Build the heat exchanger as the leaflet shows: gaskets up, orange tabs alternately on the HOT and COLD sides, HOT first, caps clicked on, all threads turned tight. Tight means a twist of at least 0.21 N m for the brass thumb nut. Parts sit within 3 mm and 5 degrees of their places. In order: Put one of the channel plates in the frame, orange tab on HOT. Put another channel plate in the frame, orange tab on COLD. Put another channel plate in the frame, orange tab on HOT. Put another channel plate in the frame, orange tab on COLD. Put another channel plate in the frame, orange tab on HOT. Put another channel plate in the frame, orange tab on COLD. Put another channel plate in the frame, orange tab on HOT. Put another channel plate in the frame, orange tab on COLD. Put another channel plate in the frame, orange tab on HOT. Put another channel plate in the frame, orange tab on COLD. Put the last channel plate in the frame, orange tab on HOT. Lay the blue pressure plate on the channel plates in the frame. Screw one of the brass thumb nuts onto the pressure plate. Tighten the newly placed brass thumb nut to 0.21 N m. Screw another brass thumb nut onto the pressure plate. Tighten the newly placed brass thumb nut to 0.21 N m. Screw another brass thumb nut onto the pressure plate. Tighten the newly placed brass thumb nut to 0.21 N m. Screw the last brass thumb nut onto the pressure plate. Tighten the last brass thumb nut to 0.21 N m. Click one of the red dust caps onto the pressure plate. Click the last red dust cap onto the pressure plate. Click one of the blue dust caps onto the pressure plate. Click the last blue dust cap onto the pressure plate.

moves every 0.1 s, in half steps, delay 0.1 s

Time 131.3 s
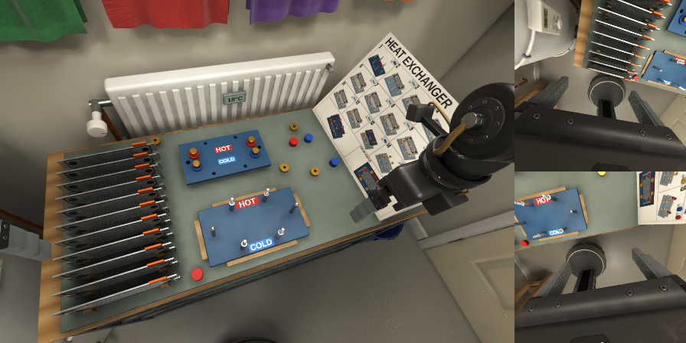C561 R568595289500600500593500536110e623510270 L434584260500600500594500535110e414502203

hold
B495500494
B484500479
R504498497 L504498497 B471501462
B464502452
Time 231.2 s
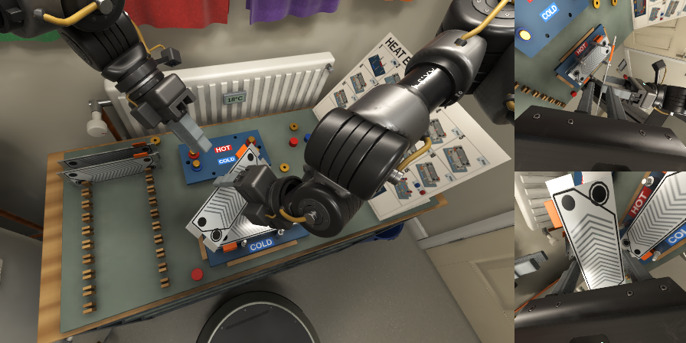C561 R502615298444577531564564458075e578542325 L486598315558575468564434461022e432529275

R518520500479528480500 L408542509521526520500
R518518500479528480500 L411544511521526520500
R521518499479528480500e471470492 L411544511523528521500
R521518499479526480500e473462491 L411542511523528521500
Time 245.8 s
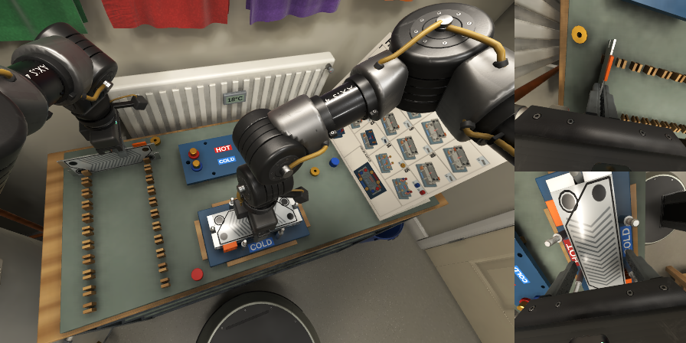C561 R515645296500600500532500405088e563547320 L432643337500600500532500405003e443548278

R500436500 L502444496
R498406499503496504500 L507418477492500498500
R495400497509490509500 L519416440481500493500
R495418497514482512500e509428505 L533430409471500490500
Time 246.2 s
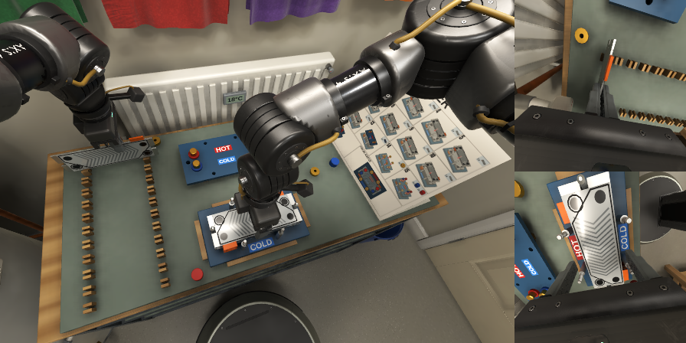C561 R515635297499600501533501406088e564540321 L432634336500600499532499405003e439541278

R491440500519478516500 L537438396466500487500e462452483
R488456501520474517500 L543446396464498486500e476458486
R488464501520474519500 L553450404463492484500e489460490
R487460503521474520500 L569452430468482484500e505458498
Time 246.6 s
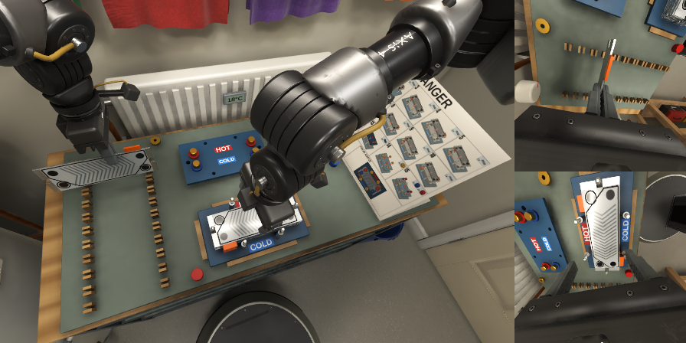C561 R514622296489599511545515412088e566529322 L439622317508598479531478408003e431530274

R491462500521474520500 L583462457472474484500e517476506
R490460497522474518500 L590470481479468485500e522492509
R489462499520474517500 L591476497480466486500e523500512
R487462498520474517500 L590478503483464485500e517502506
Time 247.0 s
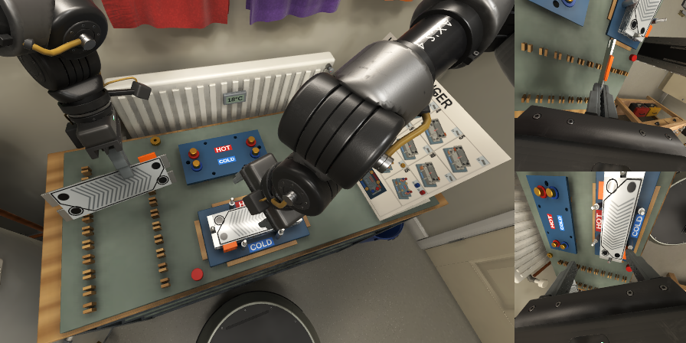C561 R511614296473594522556534425088e567524322 L454614307522591464541458419003e433524274

R487462498520474519500 L590478508483464485500
R488460496521474520500 L591476506485464486500
R488460496521474520500 L591476506485464486500e492518498
R487458498521474520500 L590476508485464486500e488520496
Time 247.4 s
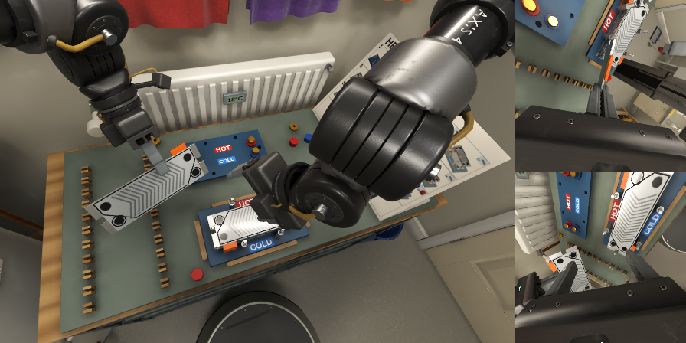C561 R509606296458586529563551441088e569521322 L471610308539584462554446436003e435526276

R488460496521476520500 L589476507483464485500
R479474501520476517500 L588478509485464486500
R463498511517478515500 L588476509485464486500
R461514514511486510500 L571480507488470489500
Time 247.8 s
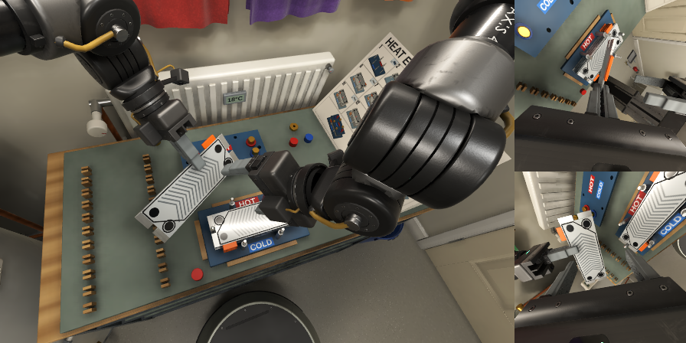C561 R506599296442575532564566461088e573521323 L489606310555576465562435456003e433532275

R478512512506494505500 L538488506
R492504503 L513496502
R498500499 L501500498
hold
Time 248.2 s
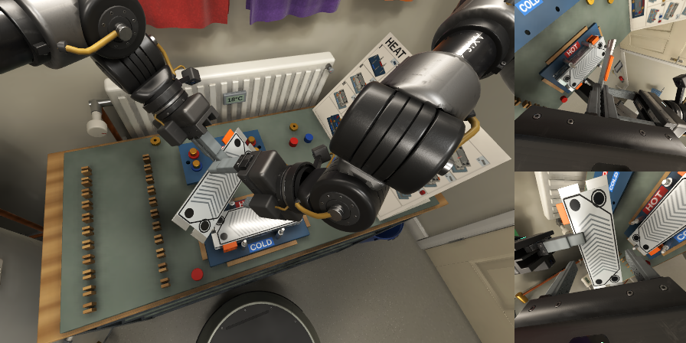C561 R501601298437571532563571469088e577531325 L498603311563571468564430468003e431537274

hold
L500500500498500499500
hold
R492510503
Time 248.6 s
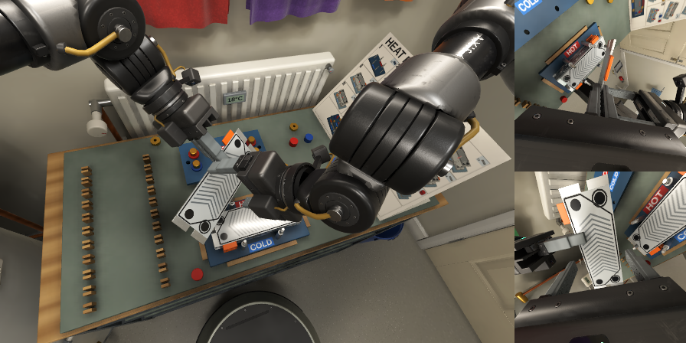C561 R501601298437571532563571469088e578531325 L498603311563571468564430468003e431537274

R476526508499500502500
R469534513
R473530513
R485516508
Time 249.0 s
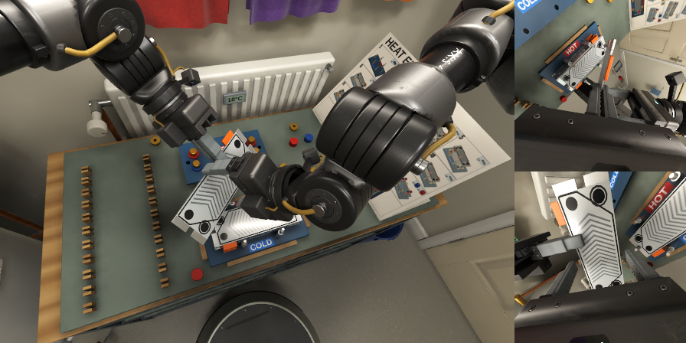C561 R497605299437571532563571468088e579538326 L498603310563571468563429469003e431537274

hold
R498500499
hold
R500500500500500500478
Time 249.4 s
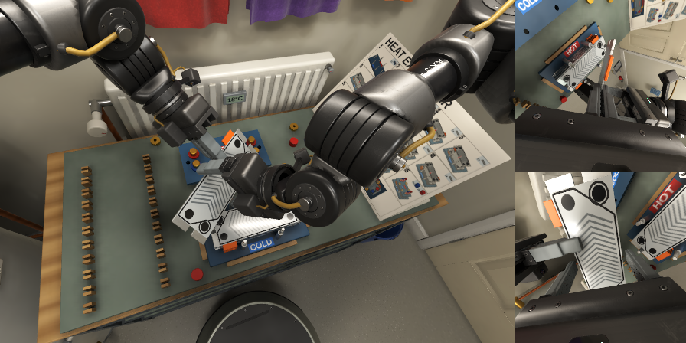C561 R495607300436570532563571468088e580542325 L498603310563571468563429469003e431537274

hold
hold
hold
hold
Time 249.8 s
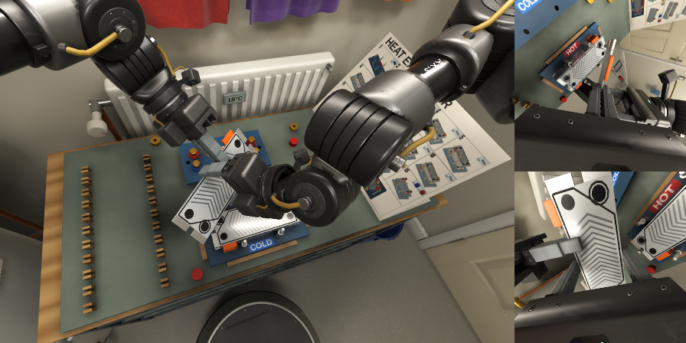C561 R495607301436570531563571468076e580542325 L498603311563571468563429469003e431537274

hold
L500500500500500500519
hold
hold
hold
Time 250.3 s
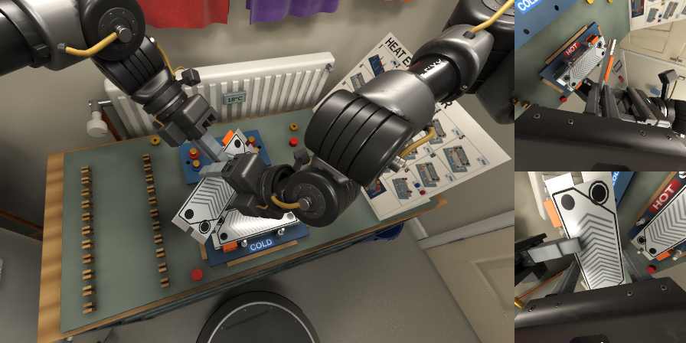C561 R495607300436570531563571468075e580542325 L498603311563571468563429469014e431537274

hold
hold
R512512495499504497500 L485486508502502501500
R534536486494510495500 L459464524504504502500
R545548482488516489500e476496495 L446466535510510507500
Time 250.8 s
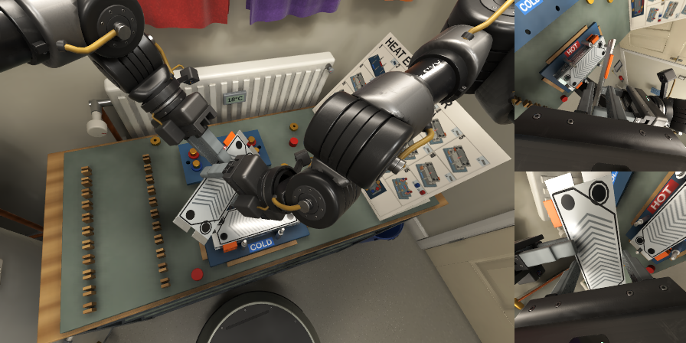C561 R497609300438571532563570467075e579542325 L496602311563571468563430468022e431536274

R537542489481522484500 L456498534515518514500
R526526497479524480500 L474532529520524519500
R520520501477526479500 L479548528521526520500
R520520501479528480500 L480552530521526520540
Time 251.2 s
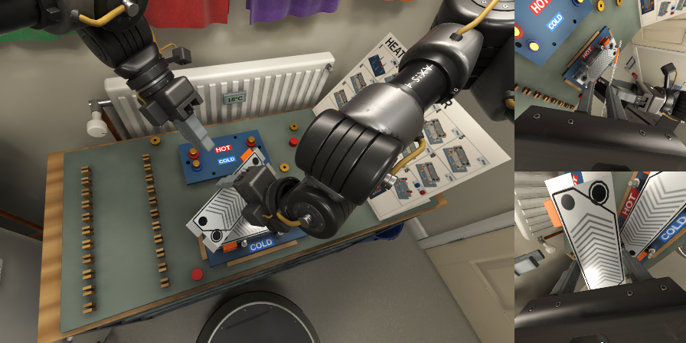C561 R504616298450581530564558449075e573539324 L488602318552579469564439453022e439528278

R519520498479528480500e468474493 L480550530521526520540
R521518499480526478500e471464490 L483550529521526520540
R519516498479526480500e479466492 L481548529521526520536
R520518497477526479500e483478494 L483550529523528521500
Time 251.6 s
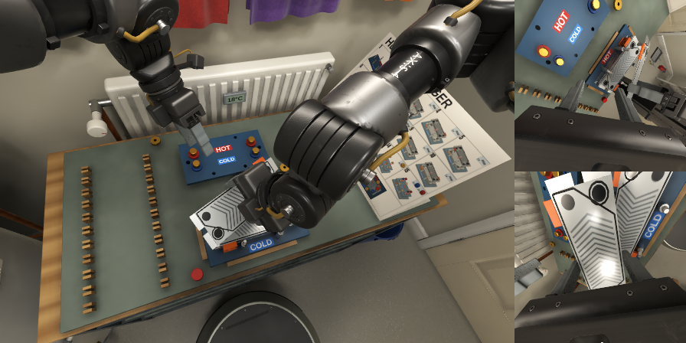C561 R507620298467591525559541431075e568534323 L485612324536589473561455434064e449527281

R520518497477526479500 L482548531524528519500
R520518497479526480500 L482550531522526518500
R520518497479526480500 L481548533521526520500
R518516496479528480500 L481548533523526521500
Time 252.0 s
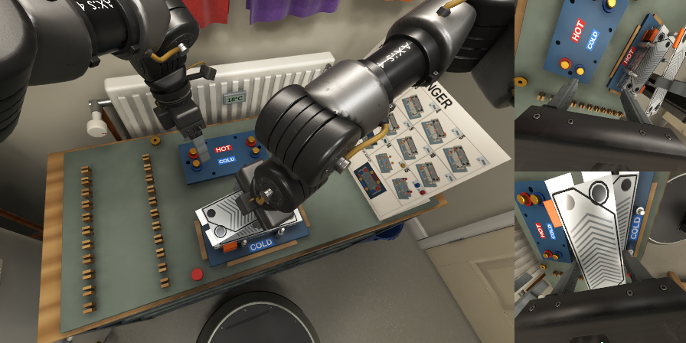C561 R511624297483597516549522416075e565531322 L481622330521596482552473419078e455530283

R518516496479528480500 L484546532523526521500e519526507
R515528497480524483500 L482548531522526518500e513536502
R513548497484518487500 L482548531522526518500e512536504
R510550498491512491500 L485538526517520515500e510528503
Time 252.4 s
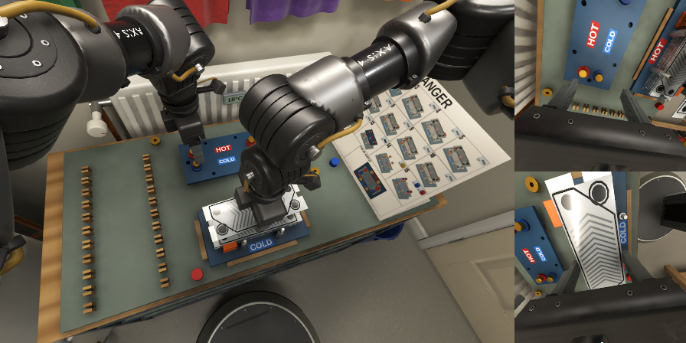C561 R514629297497600503535504407075e564534321 L478631336506600494538492408078e460535284

R505530498496506496500 L494518517511512510500
hold
L500496500
hold
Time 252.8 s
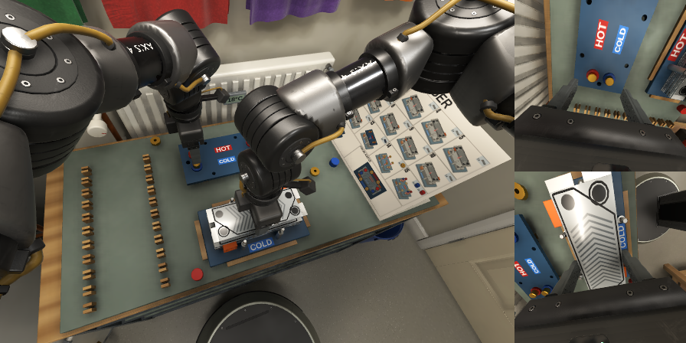C561 R515634297500600500532500405075e564540321 L476635339500600500531500405078e461538284

hold
hold
R500508500
R500516500
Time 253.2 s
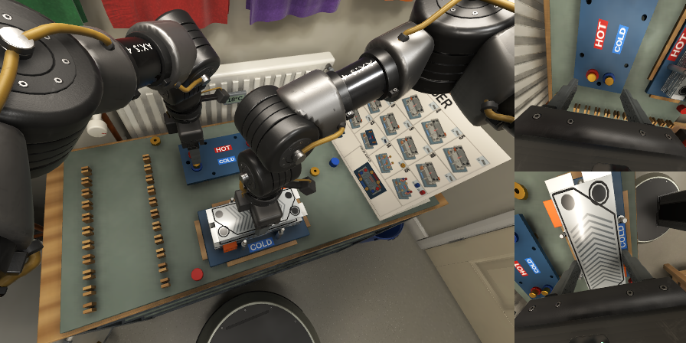C561 R515634296500600500532500405075e564540321 L476635339500600500531500405078e461538284

R500532500
R500544500
R501542498
R502530501500500500513
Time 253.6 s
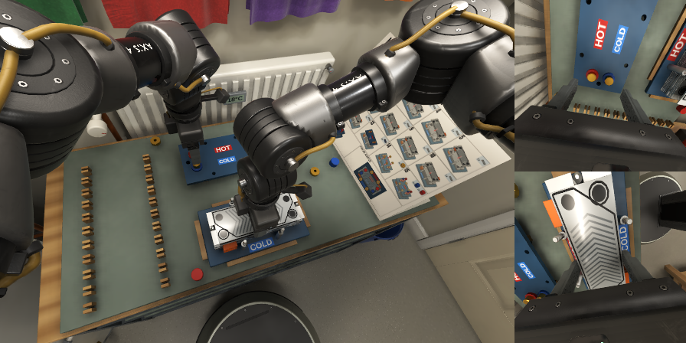C561 R515641297500600500532500405075e564544321 L476635339500600500532500405078e461538284

R500514500
hold
hold
R500494500
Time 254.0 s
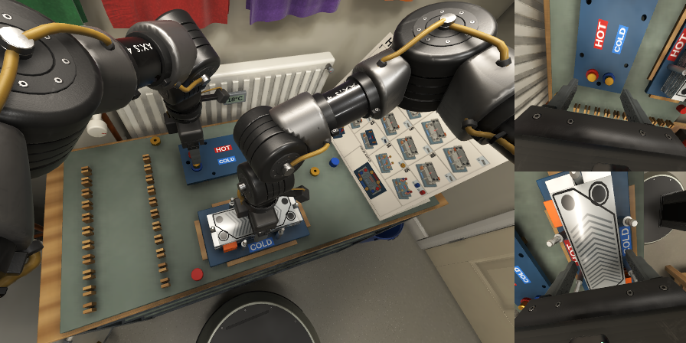C561 R515644297500600500532500405088e564547320 L476635339500600500532500405078e461538284

R500466500
R503438504
R515430523
R530446547500500500490
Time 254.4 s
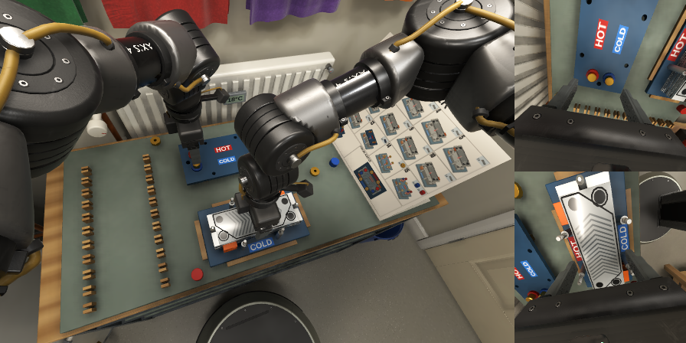C561 R516636297500600500532500405088e564543321 L476635339500600500532500405078e461538284

R542470573
R545490588500500500500
R536502601
R518506606
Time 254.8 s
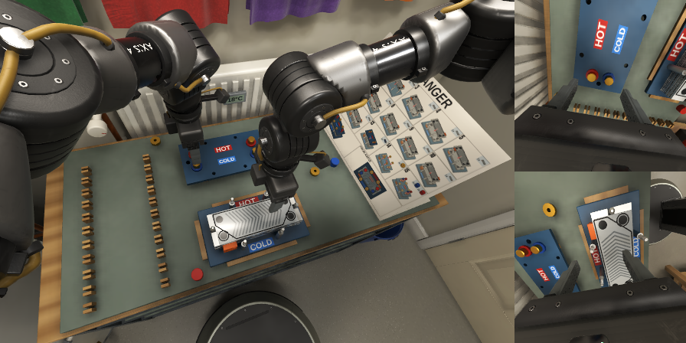C561 R523631311500600500532500405078e575536325 L476635339500600500532500405078e461538284

R497508604
R482510603
R470512604
R465512604
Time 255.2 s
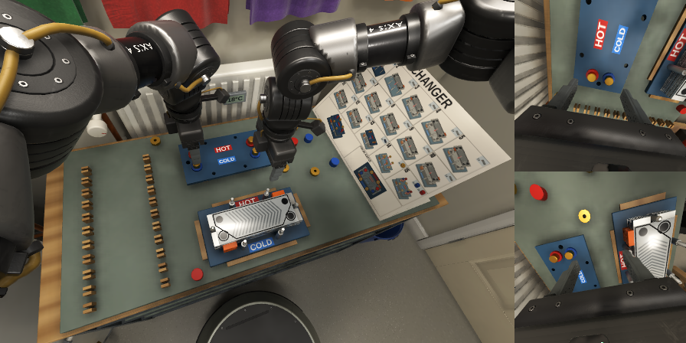C561 R523632332500600499532499405078e578536325 L476635339500600500532500405078e461538284

R464512603
R467510596
R477506562
hold
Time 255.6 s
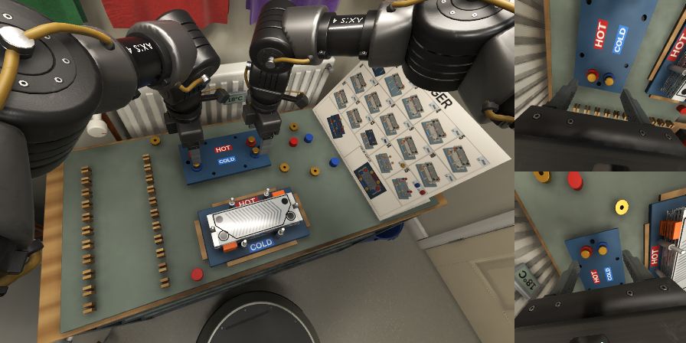C561 R517635351500600499532499405078e566539322 L476635339500600500532500405078e461538284

hold
R501500498
R500500500
hold
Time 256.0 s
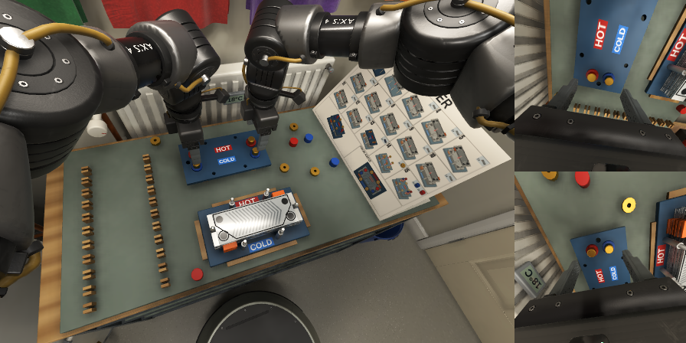C561 R516635352500600500532500405078e563540321 L476635339500600500532500405078e461538284

hold
hold
R501528498 L499528497
R501554498 L499554497e512554499
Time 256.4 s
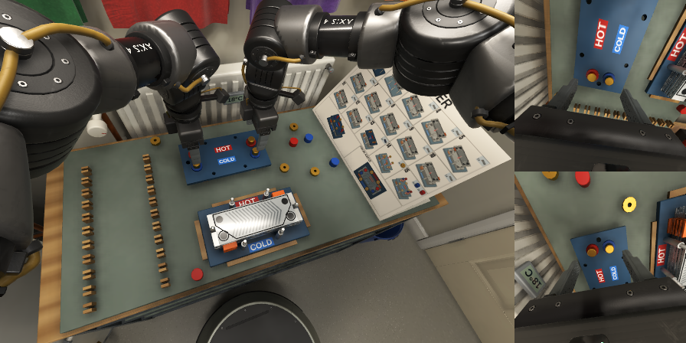C561 R516635352500600500532500405078e562540321 L476635339500600500532500405078e461538284

R499564497 L499564497e517566497
R497550501 L497552501e518556496
R500536500 L500538500
R501526498 L501526498
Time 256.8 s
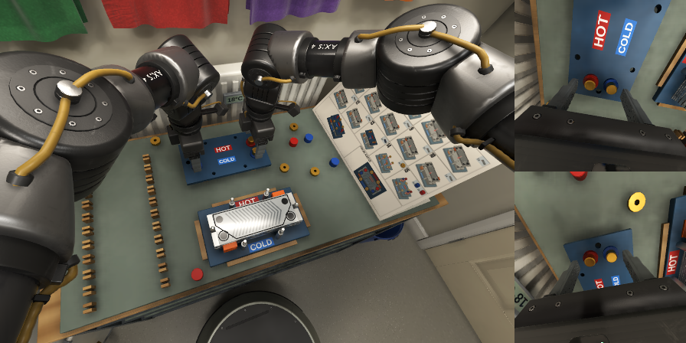C561 R516646352500600499532499405078e560547319 L476646339500600500532500405078e464548283

R501514498 L503512499
L500506500
hold
R500500500500500500472 L498500499500500500472
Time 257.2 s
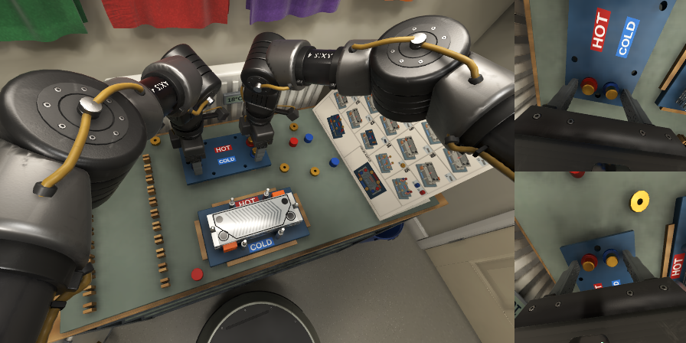C561 R516649352500600500532500405078e559550318 L476649339500600500532500405078e466552283

hold
L500498500
hold
hold
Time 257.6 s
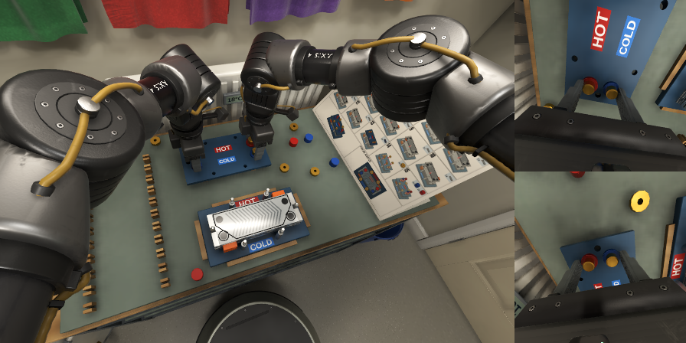C561 R516649352500600500532500405070e559550318 L476649339500600500532500405060e466552283

hold
R500494500 L500494500
R500464500 L500464500
R501430498 L500428500
R502402496 L502400496
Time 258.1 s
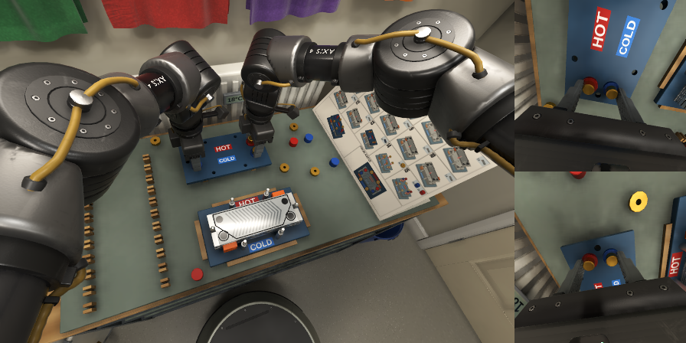C561 R516645352500600500532500405060e560549319 L476646339500600500532500405060e465551283

R505398485 L507400486
R516414463 L516414463
R525434441 L527434442
R535462421 L534458423
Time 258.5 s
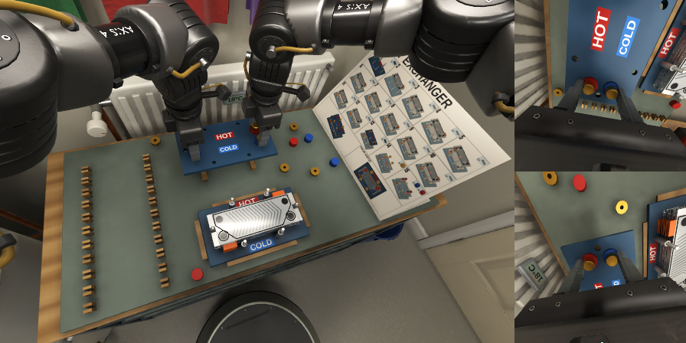C561 R518628348500600500532500405060e566536322 L478628335499600500532500405060e456537283

R540482413e566476516 L542478413e449474485
R543494405 L543492407
R543494405 L543496405
R542494405 L543496405e479490492
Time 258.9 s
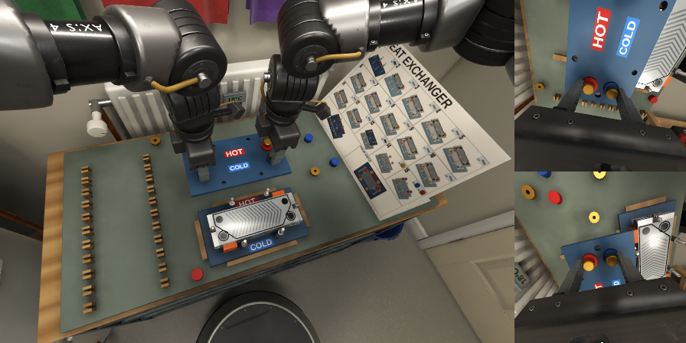C561 R525625332500600500531500405060e579531325 L485625318499600501532501405060e445531280

R541496406 L543496405e491482495
R543498405 L543498405e503486499
R543500407 L543500407e506498501
R534512423 L534514423e507510504
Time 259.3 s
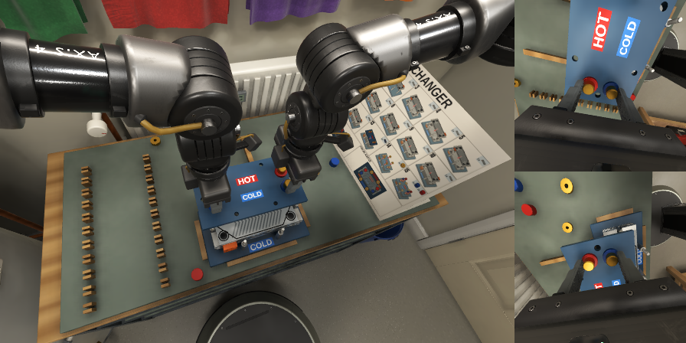C561 R533625314500600501531501405060e586531327 L493624300500600501532501405060e443529279

R525526441 L525526441
R514522469 L514522469
L506510488
R501498498
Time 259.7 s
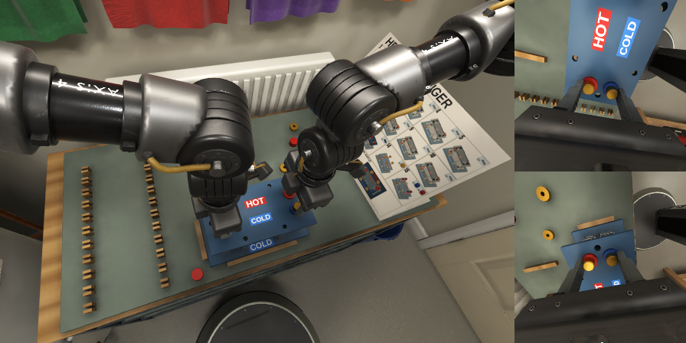C561 R537629304500600500531500405060e587534327 L497629291500600500532500405060e444532280

hold
hold
R500502496 L500502496
R500508496 L500508496
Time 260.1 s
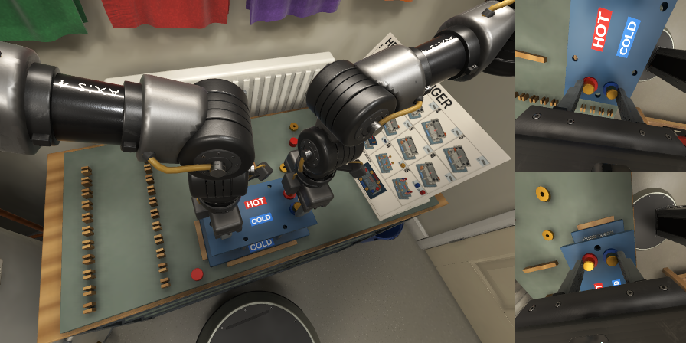C561 R537629304500600500531500405060e587534327 L498629291500600500533500405060e444532280

R499514497 L500514496
R500512500 L501512498
R501512498 L501512498
R501510498 L501512498
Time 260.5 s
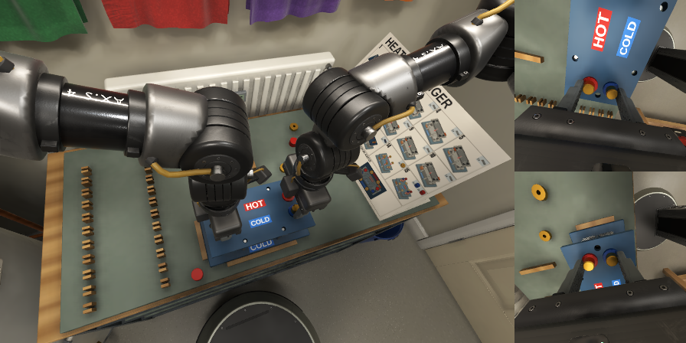C561 R537632304500600500531500405060e587537327 L497632290500600500533500406060e444535280

R501506498
L501500498500502500500
hold
L501496498
hold
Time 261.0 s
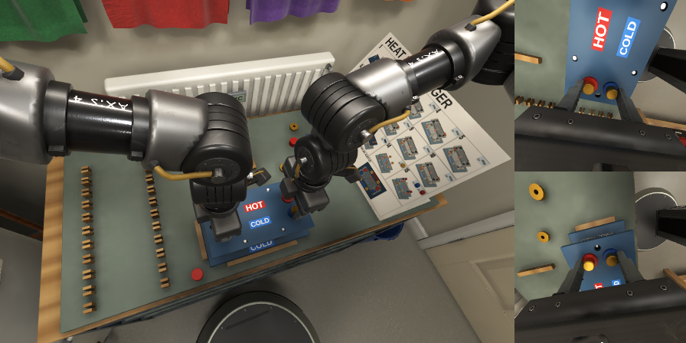C561 R537633304500600500531500405060e587538327 L498633290500600500533500406060e444536280

R501500498 L501500498
R501508498 L501508498
R501514498 L501514498
R501516498 L501516498
R499514497 L499514497
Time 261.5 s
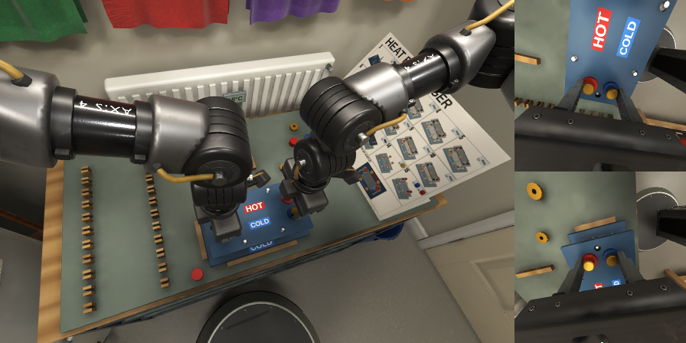C561 R537636304500600500531500405060e587540327 L498635290500600500533500405060e445538280

R499510497 L499510497
R499506497 L499506497
hold
hold
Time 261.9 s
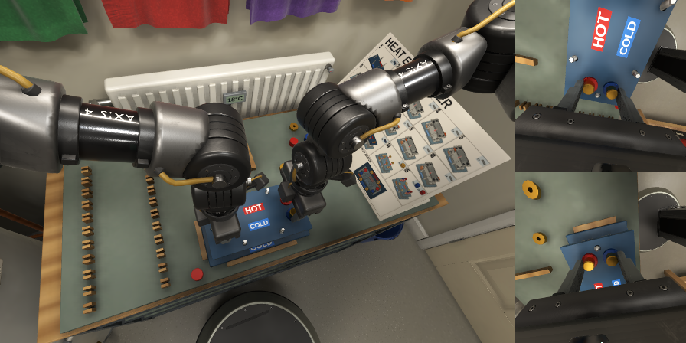C561 R537638304500600500531500405060e586542326 L497638290500600500533500405060e445540280

hold
R501502498500498500516 L501502498500502500516
hold
L501502498
hold
